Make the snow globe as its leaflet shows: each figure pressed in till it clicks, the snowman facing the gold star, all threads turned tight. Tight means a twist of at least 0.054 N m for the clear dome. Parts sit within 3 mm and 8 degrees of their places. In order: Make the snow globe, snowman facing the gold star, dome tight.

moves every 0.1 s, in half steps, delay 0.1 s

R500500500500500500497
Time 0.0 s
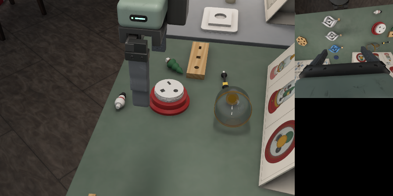C542 R499574347500600500521500598110e412496362

R502506509502494499500
R505516525503484497491
R513532548507470496500
R517548576512452493490
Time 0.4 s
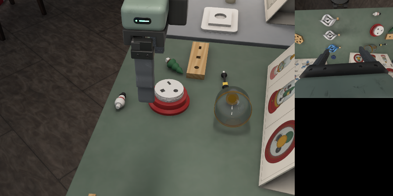C542 R500576350502600502512498599098e412496362

R520560592513442491500
R520564600516438490488
R522566601516436490500
R522564601516434490488
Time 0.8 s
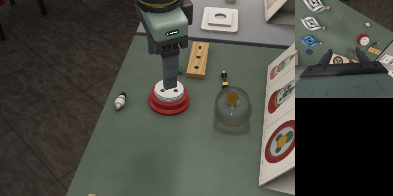C542 R504590371504599514467488594076e417498362

R521564603517434491500
R519564602518436489491
R518564599518436489500
R517564601516436490493
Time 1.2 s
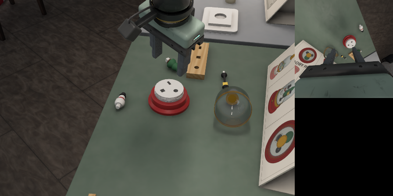C542 R508604394500596528425482564055e428505362

R520566600516436490500
R518566599517436491494
R518564599518436489500
R518564599516436488500
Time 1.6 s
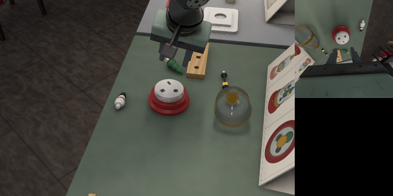C542 R512619416490592538403483517042e443520363

R516566599516436490500
R517566597516436490500
R517564595516438490500
R516560593516440490497
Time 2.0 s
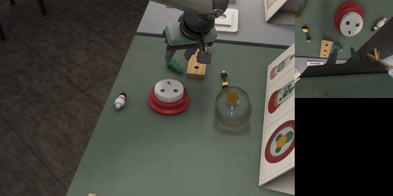C542 R516633438477588540406491466042e457542371

R511552572513452491500
R506536548508468494500
R505516525506482495500
R503506509
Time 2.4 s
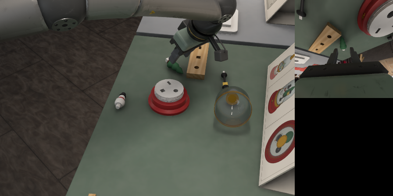C542 R518643452468586539422499437039e462564385

hold
hold
R500502500
R499510502
R497520503
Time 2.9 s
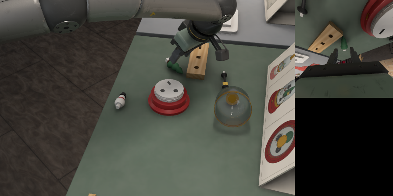C542 R519643453468586539423500436039e462566387

R494536506
R491546510
R493540508501500502500
R494526505
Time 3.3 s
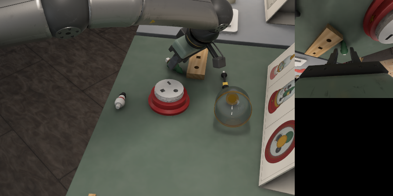C542 R517651454468586539423500436039e462570388

R497512503500500500500
hold
R500500500
R501500498500500500493
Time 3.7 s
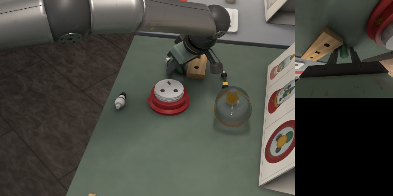C542 R516654455467586539423500436039e463573388

hold
R500500500500500500468
hold
hold
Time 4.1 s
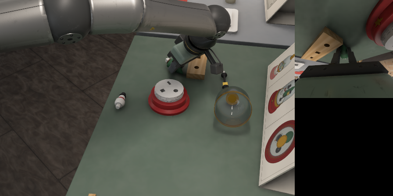C542 R517654455467586539423500436023e463573388

hold
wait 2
R500490500
R501476498499498498500
R499462489497492482500
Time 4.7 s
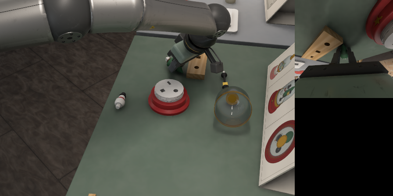C542 R517653455468586539423500436023e462572388

R494454477495482467500
R492454464493474454500
R491464460491470447500
R492470458490468443500
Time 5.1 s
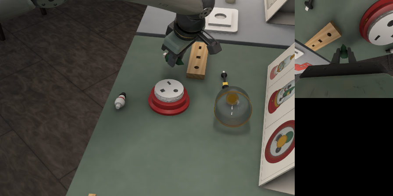C542 R516644449488594532436517425023e460552382

R492474458490468443500
R493476460490466443500
R493476460490468443500
R492478464492470445500
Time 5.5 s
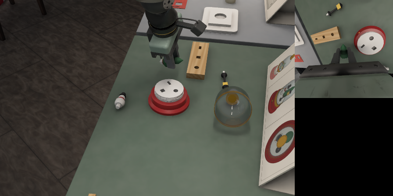C542 R514637439528592526474534410023e446524378

R491480468491472447500
R492484470492472452500
R491482474493474454500e431474609
R494480473493474454500e442492602
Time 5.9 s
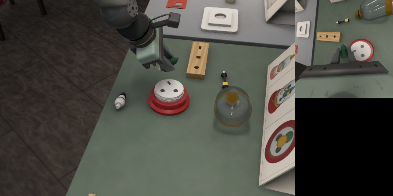C542 R512634433551581530503533406023e434514391

R495478467493472448500e458510590
R491482466492470443500e480526571
R490486464491470441500e505540552
R490492465490472443500e526552537
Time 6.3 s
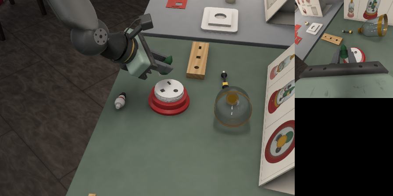C542 R509629426571557540536520409023e425515410

R490506472494476452500
R492520479496480463500
R497526489498490480500
R499522496
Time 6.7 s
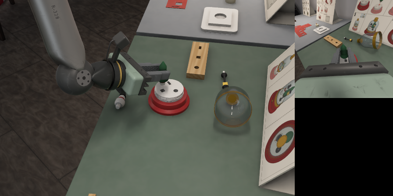C542 R507631420579535551554500416023e432527417

R500512500
hold
hold
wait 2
R500504500501498498500
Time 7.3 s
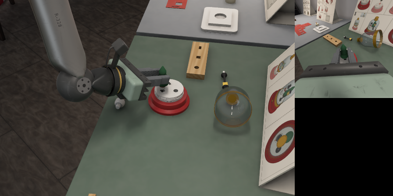C542 R507633420579534551554500416023e434531418

R500506500
R502508501
R501508498
R501510498
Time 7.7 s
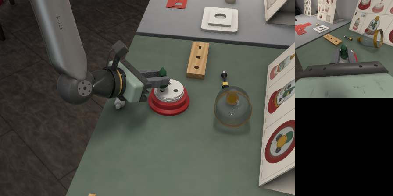C542 R507635420579534552555500416023e435533418

R500510500
R500510500
R500508500
R500508500
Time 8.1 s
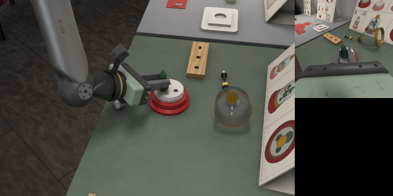C542 R507636420579534551555500416023e436534418

R500508500
R500512500
hold
hold
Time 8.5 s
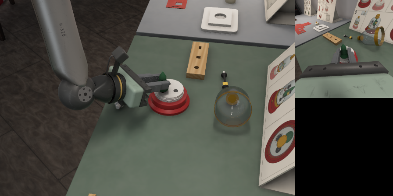C542 R507637420579533552555500416023e437536419

R502506501499500502500
R502500501500500500510
R500500500500500500509
hold
R500500500
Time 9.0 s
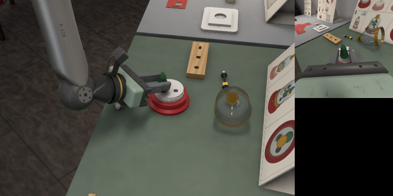C542 R507637420579532552555500416032e437536418

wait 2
R491496495
R482494490
R473494486500508513500
R468496488505516526500
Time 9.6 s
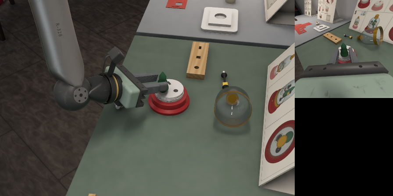C542 R505637418579534551554501416032e436535418

R471502498506522542500
R481512507505530552500
R484514510503538553500
R484514510501542551500
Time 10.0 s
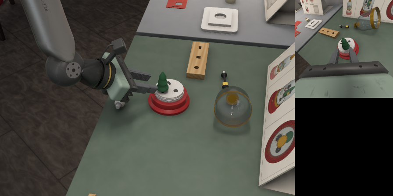C542 R499638418573557537533519407032e428522415

R484514510500546548500
R483514509497552545500
R481512509492554539500
R481512509489556536500
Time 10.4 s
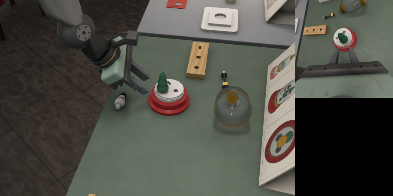C542 R496641420558581512489523403032e420514413

R481510509486558531500
R481510509484560526503
R481508509482562519500
R483506509478562512500
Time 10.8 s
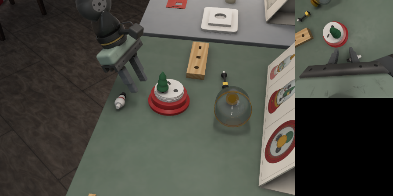C542 R491643423537591482444506418035e412519426

R483504509473560506500
R483504507470560503500
R481504507469560499500e492596560
R481502509468558496500e499598550
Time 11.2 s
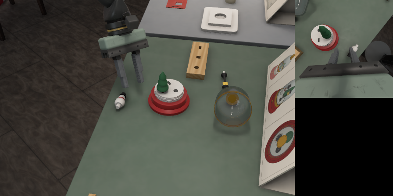C542 R487644425517585451412490453035e407536443

R481500509464556493500e510598536
R483500507464554489500e517598526
R483500509463552485500
R484500510463546485500
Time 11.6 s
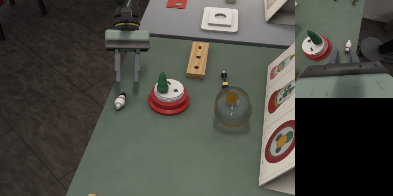C542 R483643427496569427401491496035e408557452

R490500505472532489500
R493500502481520492500
R496498501490510497500
hold
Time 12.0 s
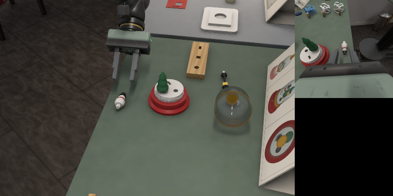C542 R481643429484554418402501519035e412571452

hold
hold
R498510493
R497520489
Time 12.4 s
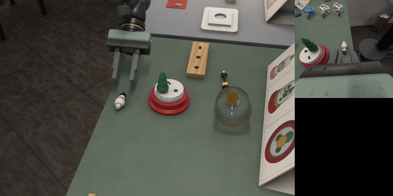C542 R481643428484554418402500520035e413572452

R497532482502502501500
R495542475
R494538477
R497524489
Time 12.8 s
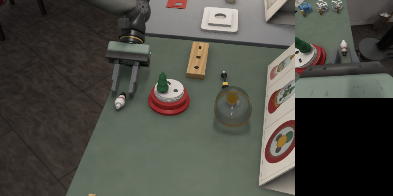C542 R480651424482555418402500521035e414574452

R499510496501500498500
R499504498
hold
R500500500500500500492
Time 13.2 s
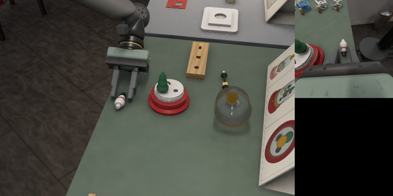C542 R480653423483555418402500521035e414576452

hold
hold
hold
R500500500500500500474
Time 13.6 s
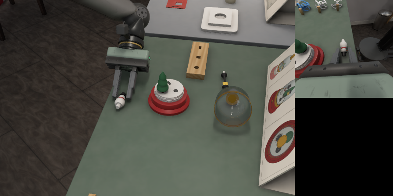C542 R480653423483555418402500521027e414576452

hold
hold
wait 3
R500488500e497500503
R502474501499500498500
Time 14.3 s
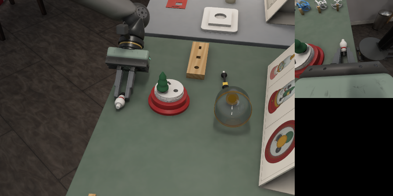C542 R480652423483555418402500521018e413576452

R509450498497506482500
R518428495494512465500
R523420492492516452500e465474512
R528422492491518441500
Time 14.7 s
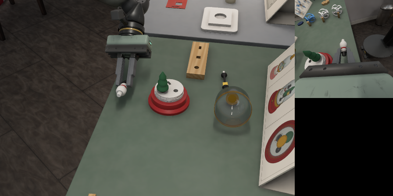C542 R482641422488555417406519526018e410570453

R531432493495518434500
R534442491501518434500
R536452492508514433500e460494513
R536460492514512433500e458500514
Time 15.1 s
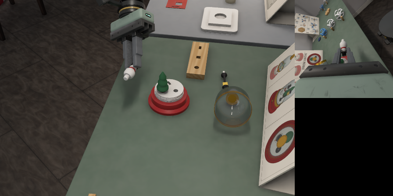C542 R490626420504556418431561538018e402567456

R535466494520512435500
R537472495527512439500
R537478496534510443500
R536486498540510445500
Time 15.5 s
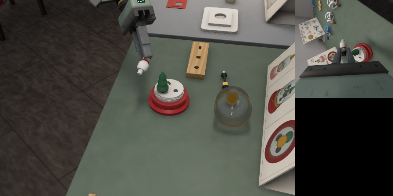C542 R498619419526563427471577556018e394565458

R534494498545510449500e479474500
R534498498549508454500e485464495
R534506500555506458500e495448488
R535516502557506463500
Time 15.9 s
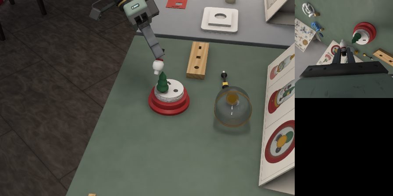C542 R506618418547572449503557582018e390559458

R533528502561508470500
R530538503561506479500
R522536503546504485500
R514534502531502493500
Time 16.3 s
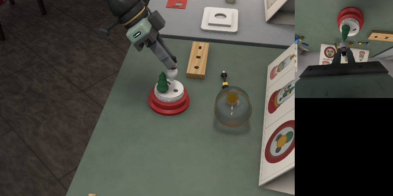C542 R513625418561577479516514598018e397539449

R509536505525500495500
R506526502516500496500
R501514502
R498512506
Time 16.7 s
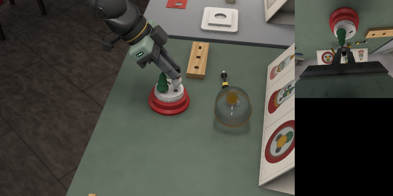C542 R515631419564576490518498598018e413522429

hold
hold
hold
hold
R501504498501500498500
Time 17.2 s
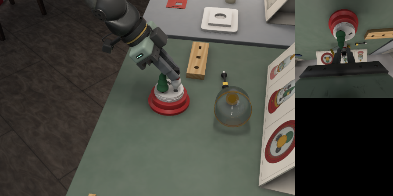C542 R515632419564577490517499598018e415522428

R501506498
R501506498
R499510504
R500510500
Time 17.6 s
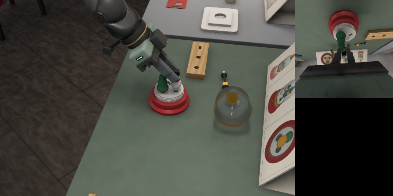C542 R515633419564576490517498598018e417520424

R501510498
R500510500
R500508500
R500504500
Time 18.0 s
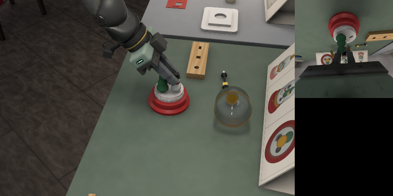C542 R515636419564576490517498598018e420521423

hold
hold
R500500500500500500510
R500500500500500500508
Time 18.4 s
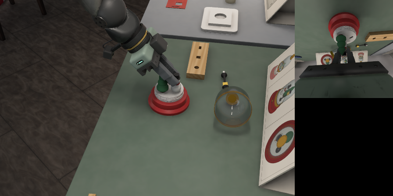C542 R515636419564576490517498598023e420521422

hold
hold
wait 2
R493492502
R487484502499496502500
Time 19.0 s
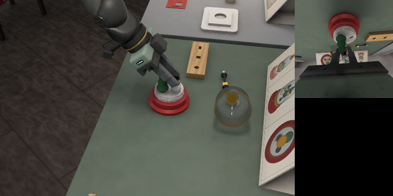C542 R515636419564576490517498598026e420521422

R485480502498482512500
R491484502495466524503
R498492499495454532500e511492478
R502498499493448536500
